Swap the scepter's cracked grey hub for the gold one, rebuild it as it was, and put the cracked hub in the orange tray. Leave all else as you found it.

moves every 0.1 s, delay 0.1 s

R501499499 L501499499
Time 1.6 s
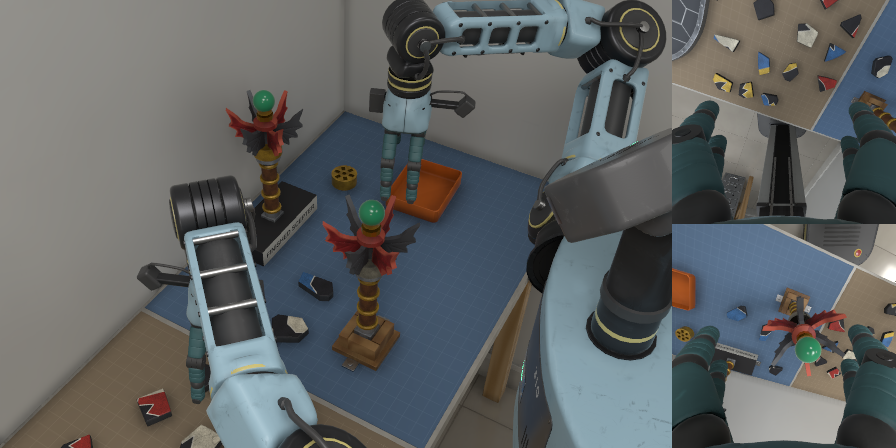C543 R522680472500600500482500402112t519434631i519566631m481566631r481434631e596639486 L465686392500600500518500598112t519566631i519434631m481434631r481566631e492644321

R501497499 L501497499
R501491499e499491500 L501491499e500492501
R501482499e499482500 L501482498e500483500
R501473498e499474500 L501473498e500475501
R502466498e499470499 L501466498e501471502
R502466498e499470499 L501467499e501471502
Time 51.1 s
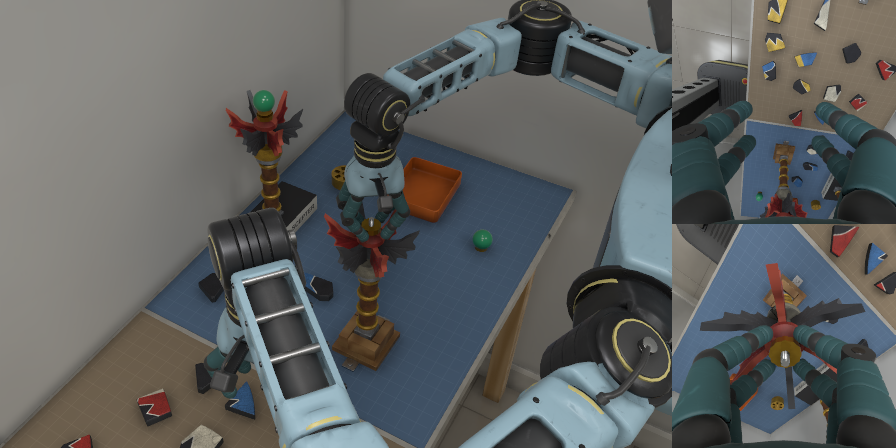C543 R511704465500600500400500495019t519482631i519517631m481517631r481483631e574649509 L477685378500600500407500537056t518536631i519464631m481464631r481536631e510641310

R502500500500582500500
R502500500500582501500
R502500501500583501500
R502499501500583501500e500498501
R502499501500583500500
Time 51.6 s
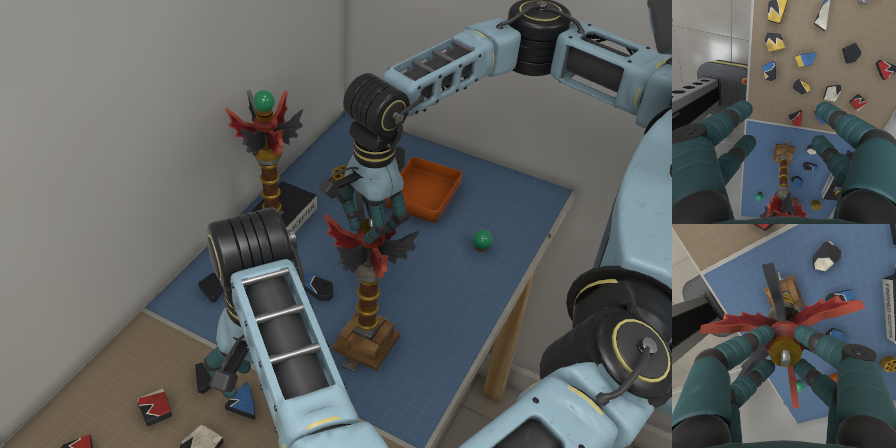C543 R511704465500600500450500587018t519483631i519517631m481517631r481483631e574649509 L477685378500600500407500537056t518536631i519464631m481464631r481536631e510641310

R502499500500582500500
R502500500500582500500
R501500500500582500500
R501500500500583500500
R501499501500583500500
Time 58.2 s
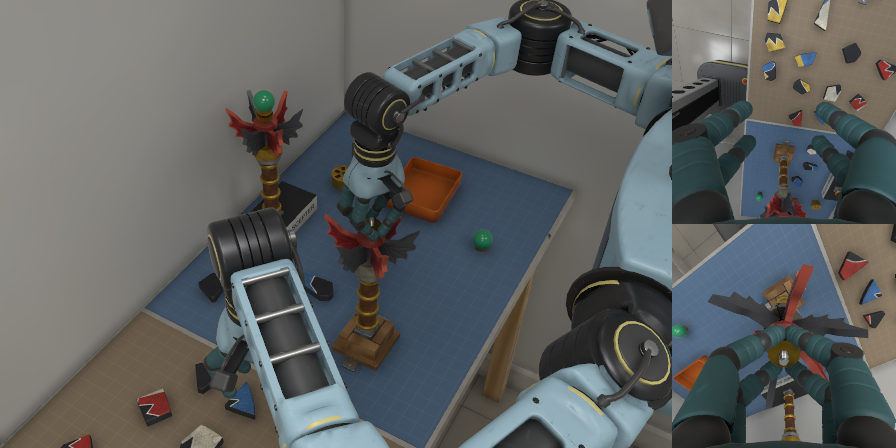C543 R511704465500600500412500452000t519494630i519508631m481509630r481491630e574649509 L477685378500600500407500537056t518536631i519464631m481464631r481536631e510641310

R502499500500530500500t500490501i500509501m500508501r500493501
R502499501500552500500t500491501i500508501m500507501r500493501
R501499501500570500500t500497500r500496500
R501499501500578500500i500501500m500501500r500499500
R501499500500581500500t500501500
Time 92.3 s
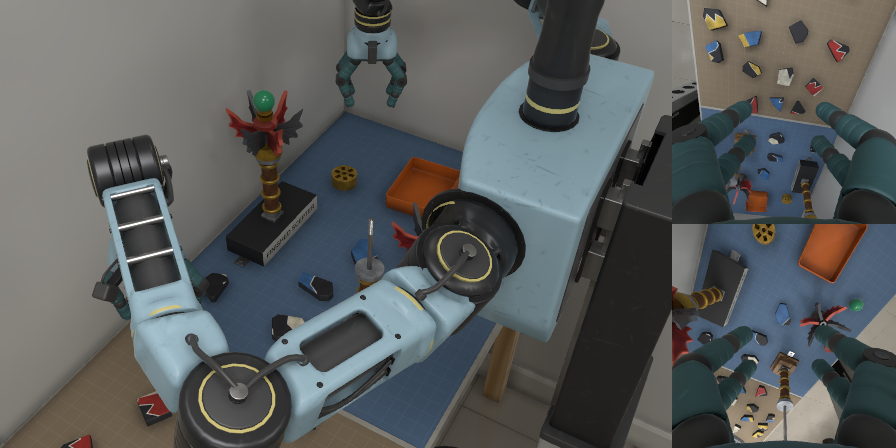C543 R513694537501600499600499494055t518465631i519535631m481536631r481464631e586648556 L442685407500600500407500537056t518536631i519464631m481464631r481536631e475643339

R492563538501520501500
R492563538501520501500
R492563538501520500500
R491563539501520501500e487516498
R491563539501521501500e483515498
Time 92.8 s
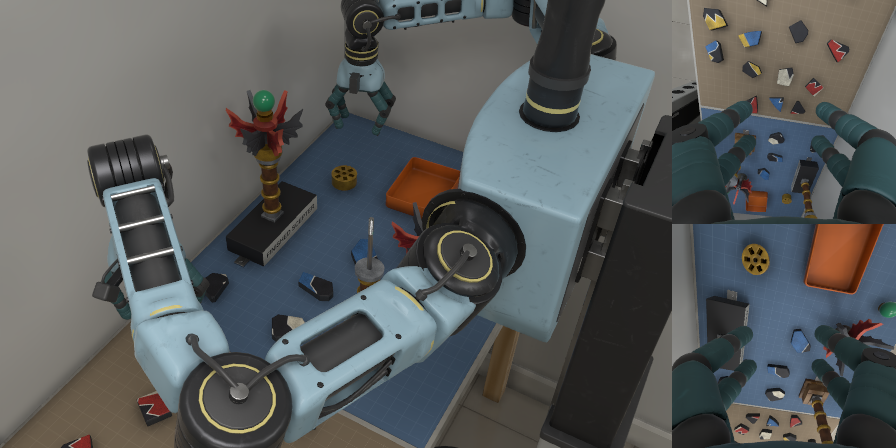C543 R509719552501600499595499467055t518465631i519535631m481536631r481464631e585655555 L442685407500600500407500537056t518536631i519464631m481464631r481536631e475643339

R491563539502521501500e480519496
R491563539502521501500e475520495
R491562538501520501500e473525492
R492561537501520501500e469526490
R493552532501517501500
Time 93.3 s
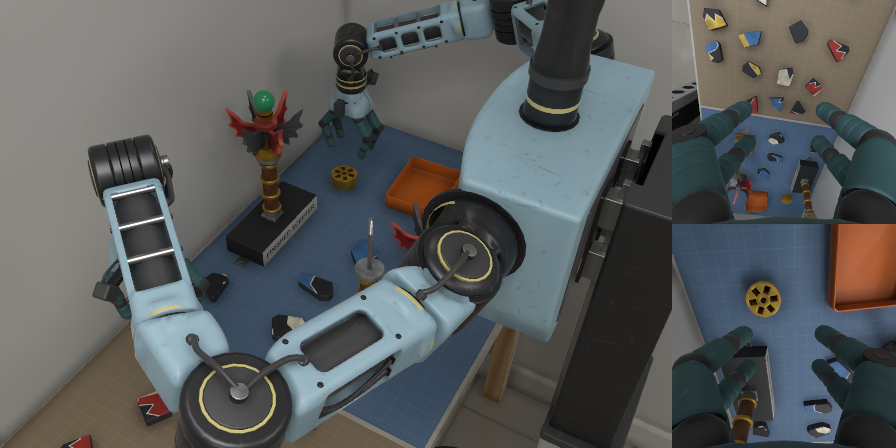C543 R505744567501600499582499443055t518465631i519535631m481536631r481464631e577662554 L442685407500600500407500537056t518536631i519464631m481464631r481536631e475643338

R495542525502514501500
R497526516502509501500
R498514508
hold
R500501500
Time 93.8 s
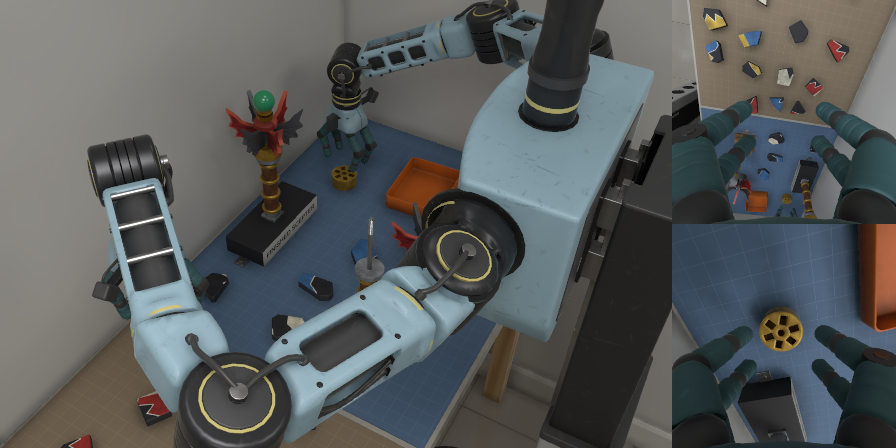C543 R503757576500600500572500431055t518465631i519535631m481536631r481464631e568670550 L442685407500600500407500537056t518536631i519464631m481464631r481536631e475643338

hold
hold
R500509500
R499518500
R499526500
R499527500
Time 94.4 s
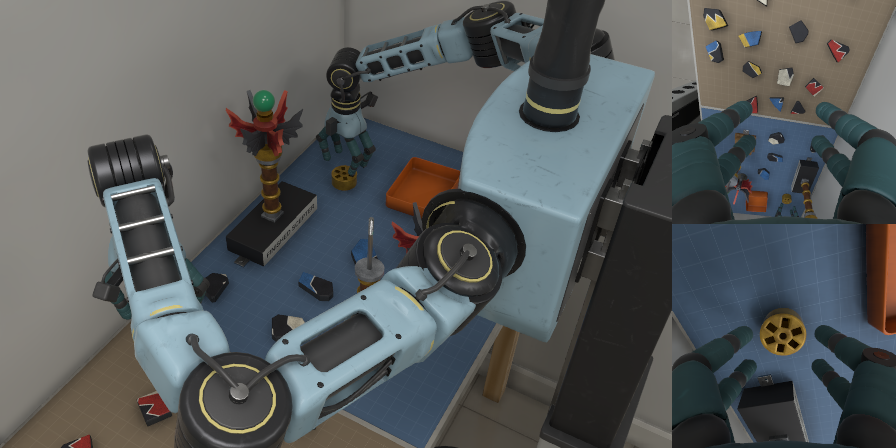C543 R503761576500600500572500431055t518465631i519535631m481536631r481464631e567671550 L442685407500600500407500537056t518536631i519464631m481464631r481536631e475643338

R499525500
R500521499500500500500
R501514500
hold
R501503499
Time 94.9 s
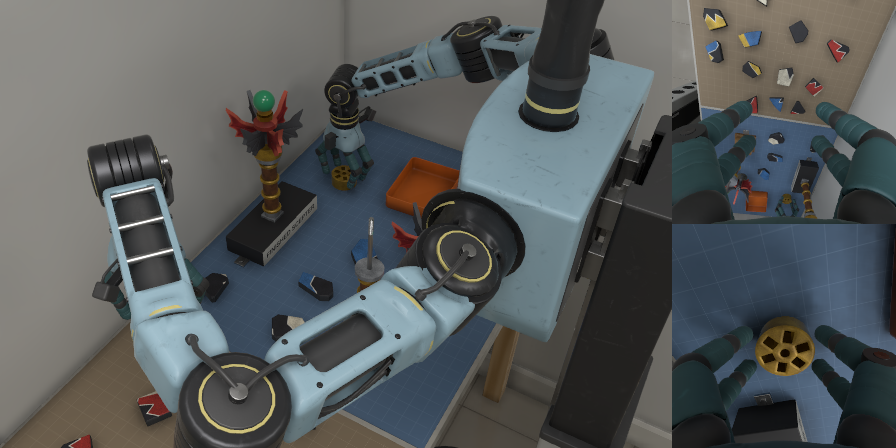C543 R503770576500600500572500431055t518465631i519535631m481536631r481464631e562677546 L442685407500600500407500537056t518536631i519464631m481464631r481536631e475643338

hold
hold
hold
Rt501505500i500495501m500495500r500505500
hold
Rt500505500m500495500r500505500
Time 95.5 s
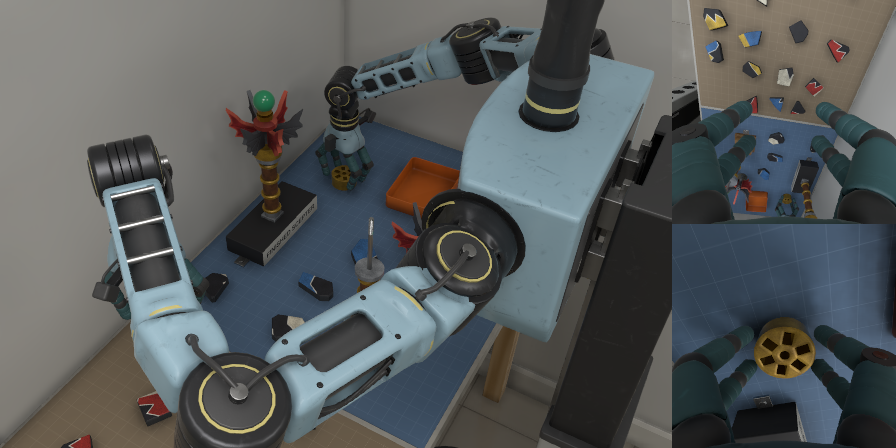C543 R502770576500600500572500431051t519467631i519533631m481534631r481466631e562677546 L442685407500600500407500537056t518536631i519464631m481464631r481536631e475643338

Rt500505500i500495500m500495500r500505500
Rt500505500i500495500m500495500r500505500
Rt500501500i500498500m500499500r500502500
Rt500504499i500493499m500494499r500506499
Rm500493499
R501497500t500505499i500492499m500492499r500507499
R501485500t500505499i500493498
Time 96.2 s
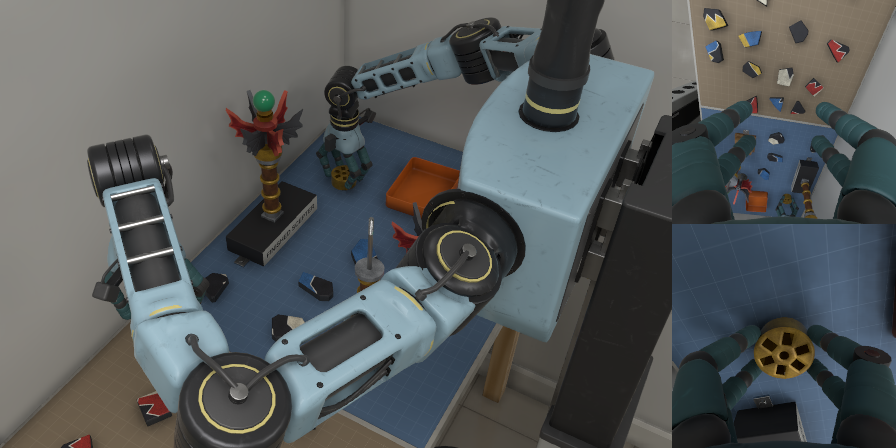C543 R502770576500600500572500431040t519472631i519528631m481529631r481471631e562677546 L442685407500600500407500537056t518536631i519464631m481464631r481536631e475643338

R502469499
R503451495
R504438490
R507432480
R509431471
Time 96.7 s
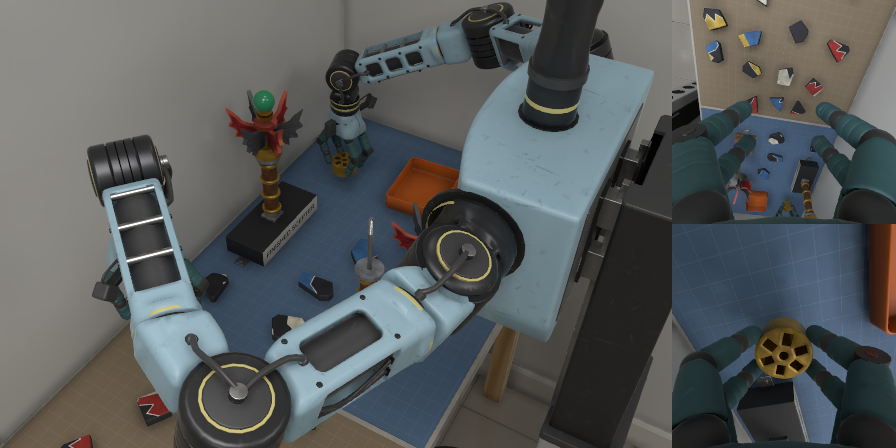C543 R503758575500600501572501431038t519473631i519527631m481528631r481472631e568670550 L442685407500600500407500537056t518536631i519464631m481464631r481536631e475643338

R511432464
R512432461
R513433460
R513433459
R513434459
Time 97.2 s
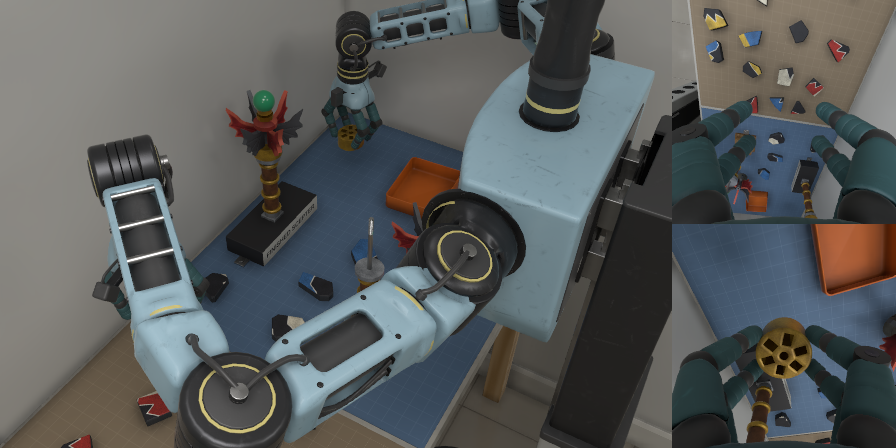C543 R506731562499600501572501431037t519474631i519526631m481527631r481473631e581659555 L442685407500600500407500537056t518536631i519464631m481464631r481536631e475643339

R512434459
R512434459e509480502
R512434459
R513434459
R513434459
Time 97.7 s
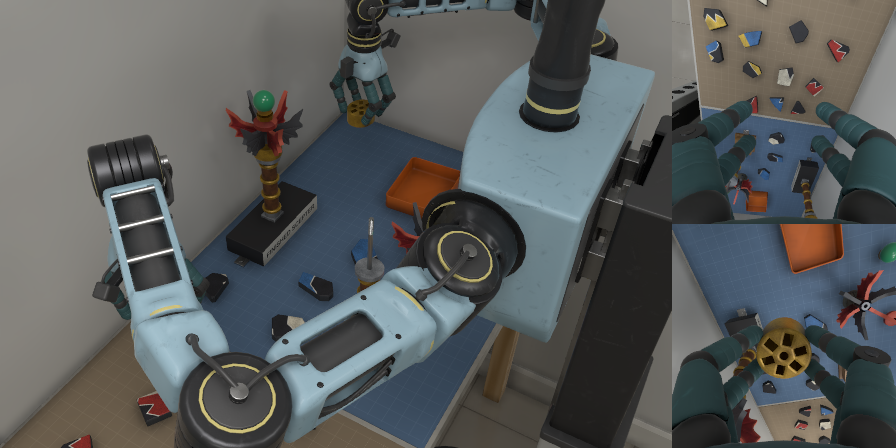C543 R510706546499600501572501431036t519474631i519526630m481527631r481473631e587652556 L442685407500600500407500537056t518536631i519464631m481464631r481536631e475643339

R513435459
R512436460
R511444465
R509454472
R506470481
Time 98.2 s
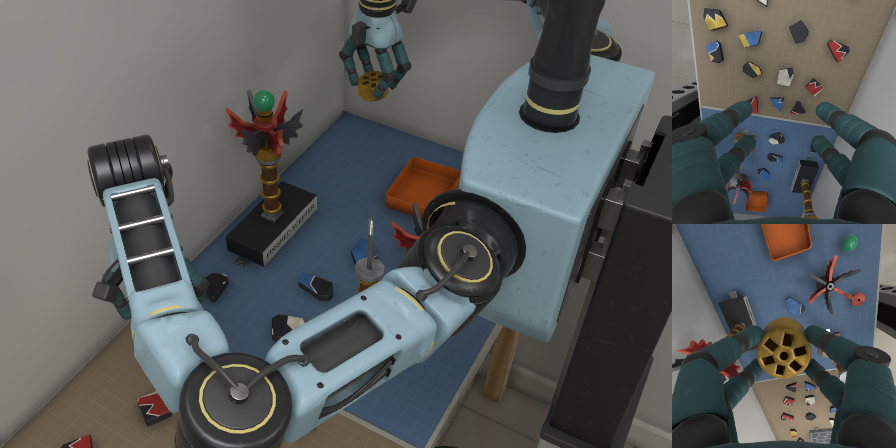C543 R515679530499600501572501431036t519474631i519526630m481526631r481474631e584644555 L442685407500600500407500537056t518536631i519464631m481464631r481536631e475643339

hold
hold
hold
hold
hold
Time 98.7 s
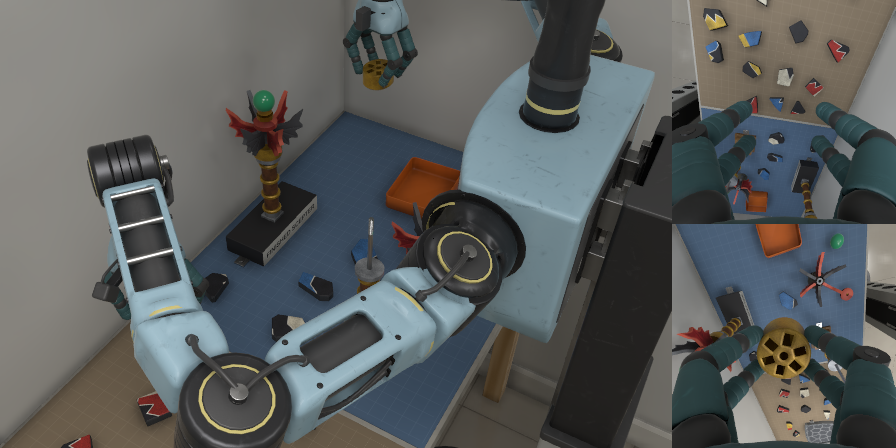C543 R515673526500600500572500431035t519474631i519526630m481526631r481474631e582643555 L442685407500600500407500537056t518536631i519464631m481464631r481536631e475643339

hold
R502500499
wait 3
B499500500
B492502500
B479505500
B465509499
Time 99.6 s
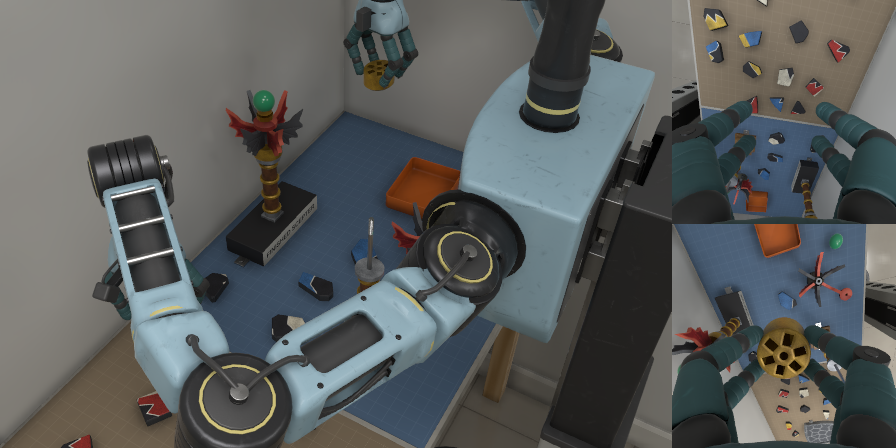C543 R516674526501600500572499431035t519474631i519526630m481526631r481474631e585643553 L443685406500600500407500537056t518536631i519464631m481464631r481536631e478643336

B453511499
B445513499
B441514500
B442514499
B448512499
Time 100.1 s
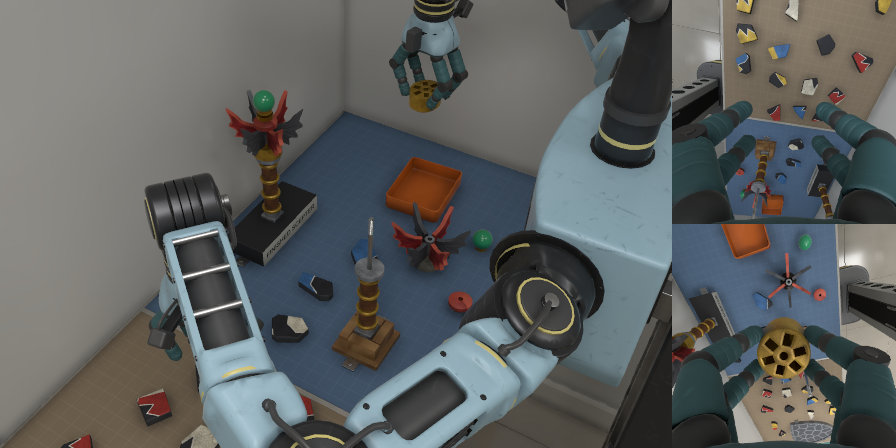C543 R538673505500600500572500431035t519474631i519525630m481526631r481474631e606643532 L464684386500600500407500537056t518536631i519464631m481464631r481536631e499643316

B458510499
B471507500
B486504500
hold
hold
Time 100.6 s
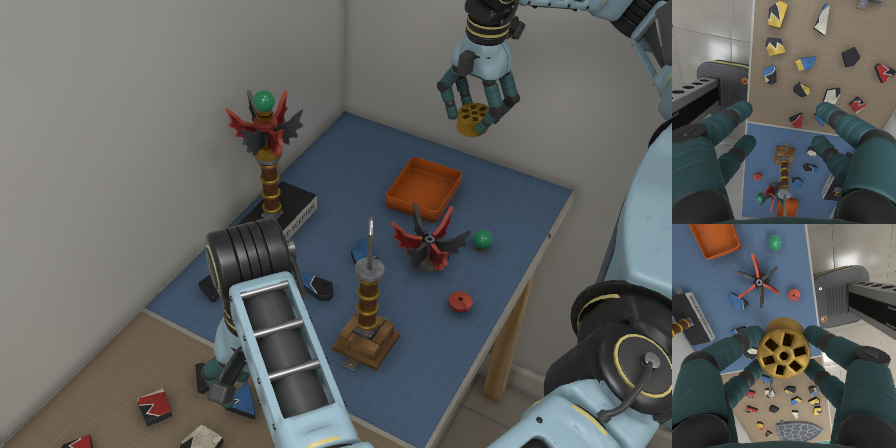C543 R551673493500600501572501431035t519474631i519525630m481526631r481474631e616643523 L477684374500600501407499537056t518536631i519464631m481464631r481536631e508643307

hold
hold
hold
Ri500497500r500505499
hold
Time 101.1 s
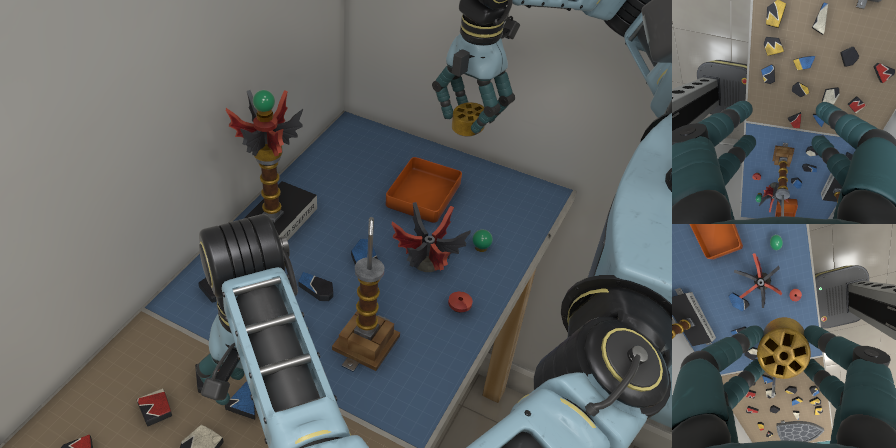C543 R549673495500600500572500430035t519474631i519525630m481526631r481474631e616643523 L475685375500600500407500537056t518536631i519464631m481464631r481536631e508643307

hold
Rt500502500r500504499
Rt500501500i500498500m500497499r500502499
hold
Rm500498499
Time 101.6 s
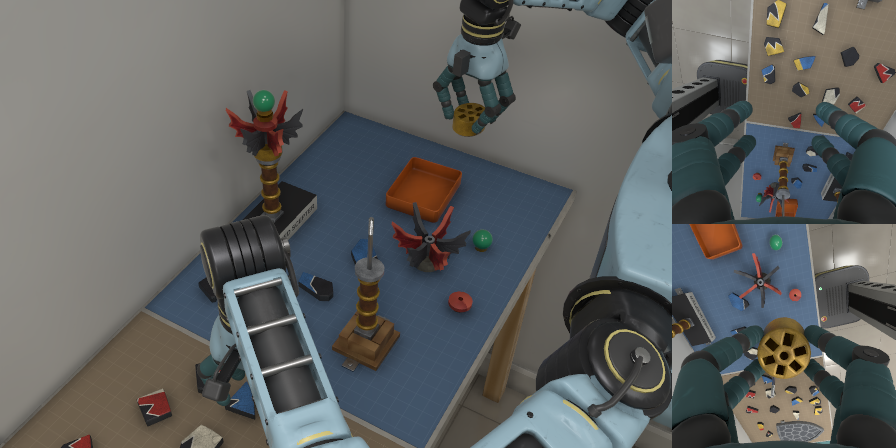C543 R549673495500600500572500431036t519474631i519526631m481526631r481474631e616643523 L475685375500600500407500537056t518536631i519464631m481464631r481536631e508643307

hold
R498501498m500497499
R489504491500502500500
R478507482500505500500
R465510472500507500500
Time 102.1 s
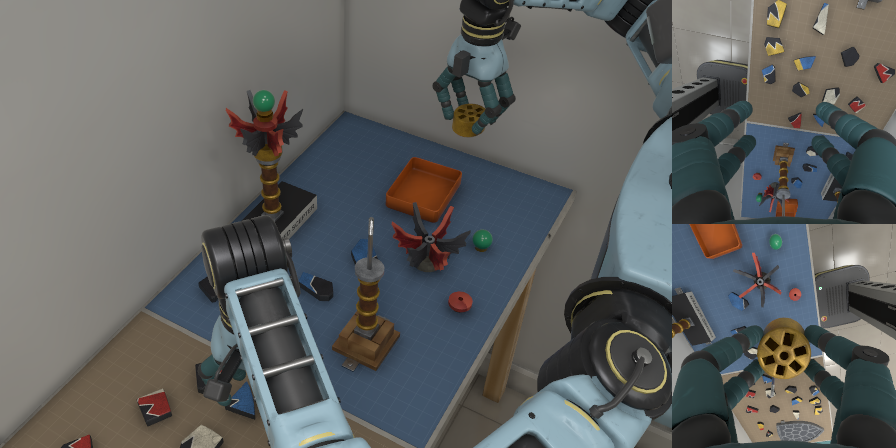C543 R549674494500600500572500430036t519474631i519526631m481526630r481474630e615643523 L475685375500600500407500537056t518536631i519464631m481464631r481536631e508643307

R455513465500509500500
R449515460500510501500i500497499
R447517458500511501500i500496499m500496499r500504499
R446517457500511501500t500502499
R447517458500511501500
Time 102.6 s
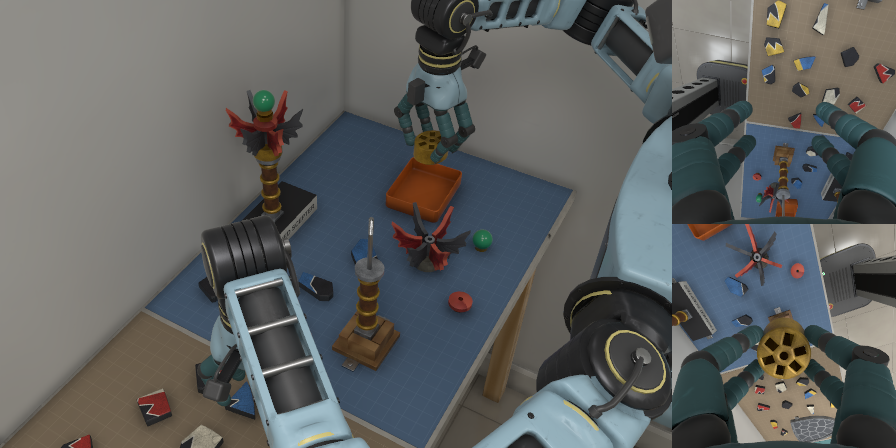C543 R532679481501600500563499422036t519474631i519526631m481526630r481474630e595643519 L475685375500600500407500537056t518536631i519464631m481464631r481536631e508643307

R447516458500511501500
R450516460500510502500
R457513466500508502500
R467510473500506502500
R480506484500504502500
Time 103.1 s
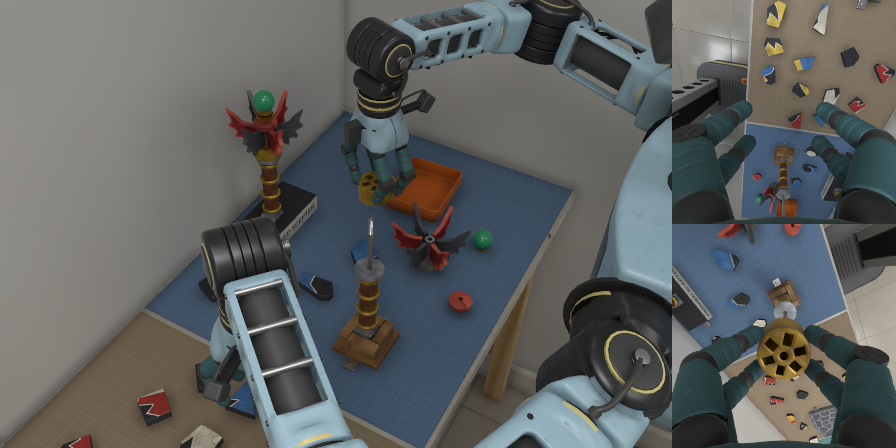C543 R511685466501600500552499414035t519474630i519526631m481526630r481474630e574644506 L475685375500600500407500537056t518536631i519464631m481464631r481536631e508643307

hold
hold
hold
hold
hold
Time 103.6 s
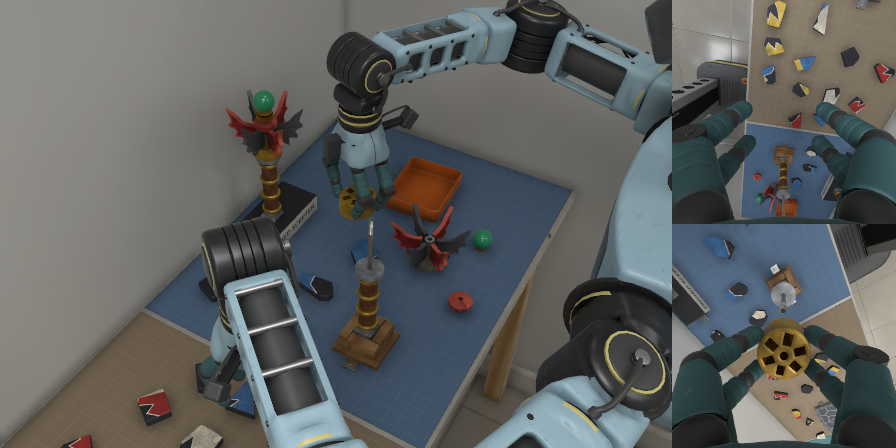C543 R505687462500600500549500413035t519474630i519525631m481526630r481474630e569644502 L475685375500600500407500537056t518536631i519464631m481464631r481536631e508643307

hold
hold
R502499501
R502499502
hold
hold
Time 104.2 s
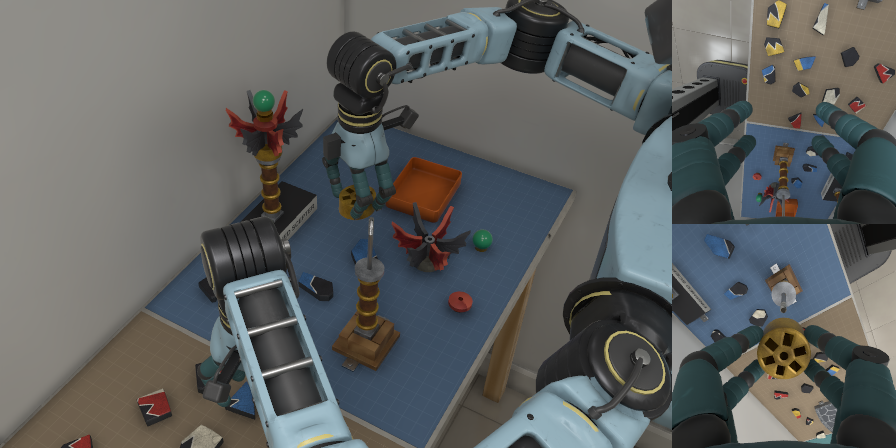C543 R505687462500600500549500413035t519474630i519525631m481526630r481474630e570644502 L475685375500600500407500537056t518536631i519464631m481464631r481536631e508643307

hold
R511505505
R518510510
R520516511
R517518510r501504499
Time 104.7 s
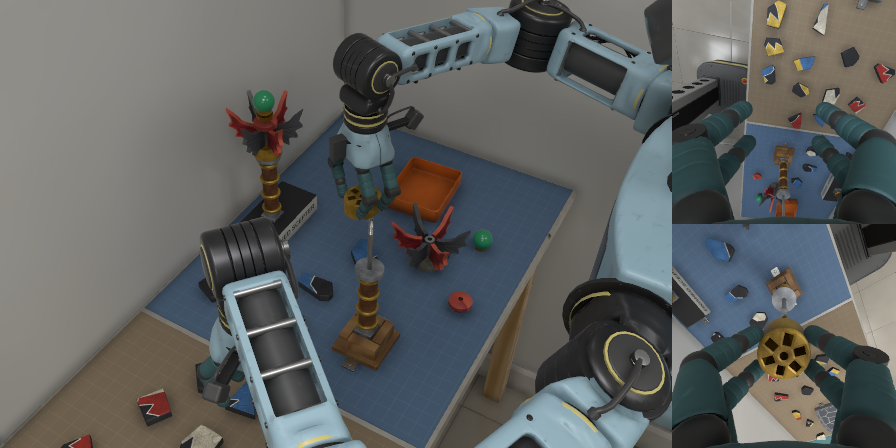C543 R508689463500600500549500413035t519474630i519525631m481526630r481474630e571645504 L475685375500600500407500537056t518536631i519464631m481464631r481536631e508643307

R510517506r501504499
R506516503
R503518500t500501500i501498500m501497500r501502500
R502521500r501502500
R502526500r501502500
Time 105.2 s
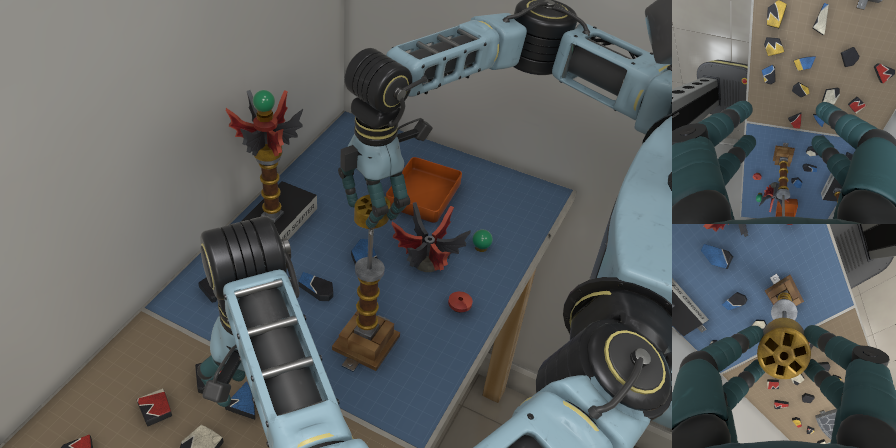C543 R511696465500600500549500413036t519474630i519526631m481526631r481474630e575648508 L475685375500600500407500537056t518536631i519464631m481464631r481536631e508643307

R502531501
R502535501
R501536500i501498499e501513500
R501537500i501498499r501502499e500513499
R502537500i501498499r501503499
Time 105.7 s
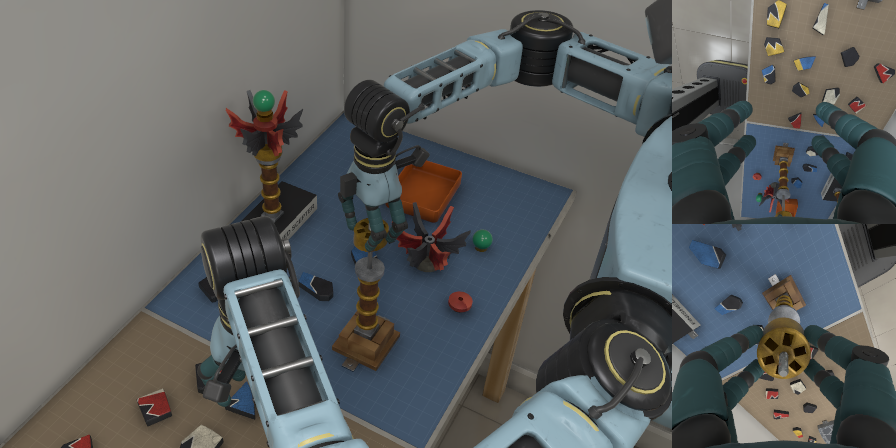C543 R511709465500600500549500413036t519474631i519526631m481526631r481474631e575653508 L475685375500600500407500537056t518536631i519464631m481464631r481536631e508643307

R502535500t500502500i501497500
R502531501m501496499r501504500
R502521501i501497500r501503500
Ri501498499m500497499r501502500
R502504500i501498499r501502499
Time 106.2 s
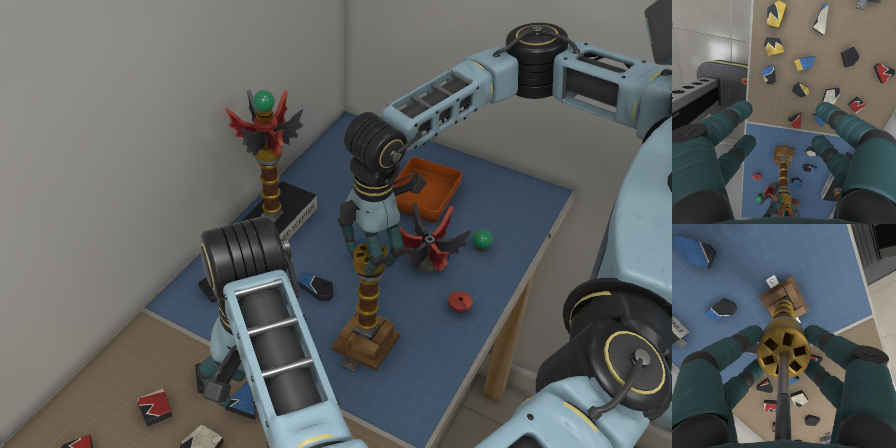C543 R511721465500600500549500413036t519474631i519526631m481526631r481474631e575658507 L475685375500600500407500537056t518536631i519464631m481464631r481536631e508643307

Ri501498499r501503499
Ri501498500r501503500
hold
Rm500498500r501503500
Rt500501500i500499500m500499500r500501500
Rt500499500i500501500m500501500r500499500
R501500500t500496500i500503500m500503500r500496500
R501498500t500494500i500505500m500505500r500495500
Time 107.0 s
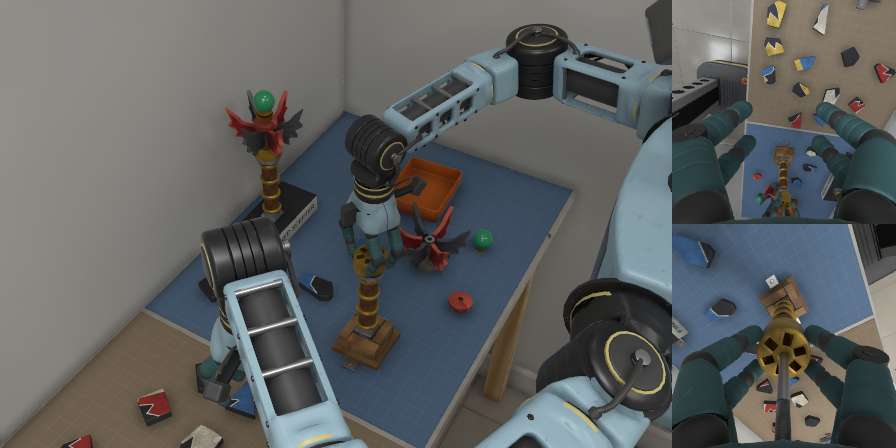C543 R511721465500600500549500413037t519473631i519526631m481527631r481473631e575659507 L475685375500600500407500537056t518536631i519464631m481464631r481536631e508643307

R501490501t500491500i500509500m500509500r500491500
R501480501m500507500r500493500
R501464501t500496500
R502451500
R502440500
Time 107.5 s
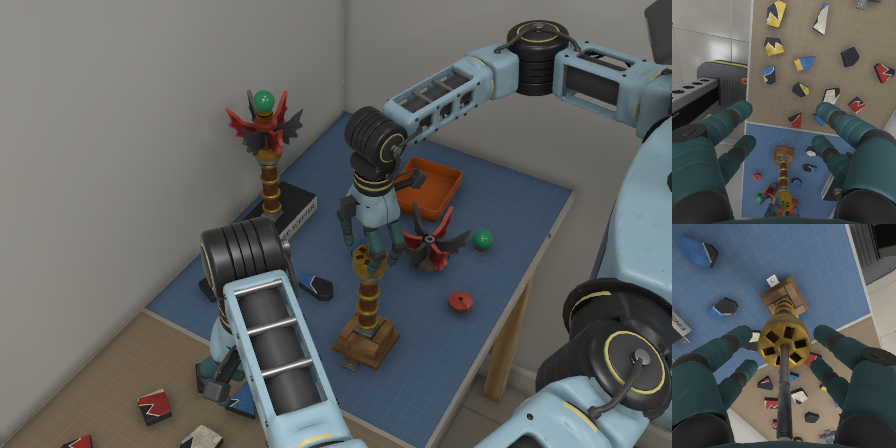C543 R511714465500600500548500413055t519464631i519535631m481535631r481465631e575655508 L475685375500600500407500537056t518536631i519464631m481464631r481536631e508643307

R504438502500497499500
R512451516500481499500
R523468532500463499500
R531483545500449500500
R536490552500442500500
